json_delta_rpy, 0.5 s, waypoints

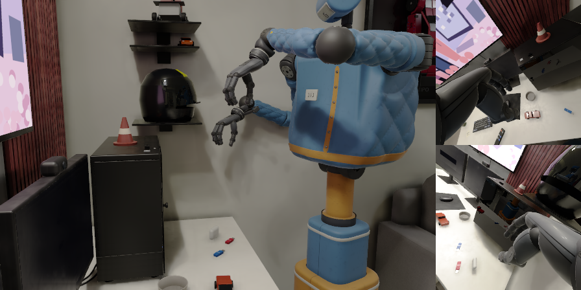R 276 -397 1162, 19 18 -97, 98 -3 19, 35, tips 17 21 124, 26 72 125, 6 72 124, -15 73 121. L 422 -59 1353, -1 0 -100, -100 8 1, 43, tips 17 -17 124, 26 -77 125, 6 -77 125, -15 -77 121. Camera 1023 883 1386, -48 -86 -16, -87 48 0

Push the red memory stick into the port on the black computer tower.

{"right": {"position": {"x": -28.5, "y": 9.2, "z": -171.2}, "rotation": {"roll": 11.5, "pitch": 23.1, "yaw": -7.3}, "thumb": {"thumb_x": 0.1, "thumb_y": 0.0, "thumb_z": 0.0}, "index": {"index_x": -0.1, "index_y": 0.3, "index_z": 0.6}, "middle": {"middle_x": 0.0, "middle_y": 0.5, "middle_z": 0.6}, "ring": {"ring_x": -0.2, "ring_y": -0.1, "ring_z": 0.0}}, "left": {"position": {"x": 0.1, "y": 0.1, "z": -0.2}, "thumb": {"thumb_x": 0.1, "thumb_y": 0.2, "thumb_z": 0.0}, "index": {"index_x": 0.1, "index_y": 0.5, "index_z": -0.3}, "middle": {"middle_x": 0.0, "middle_y": -0.2, "middle_z": 0.1}, "ring": {"ring_x": -0.4, "ring_y": -0.1, "ring_z": 0.0}}}
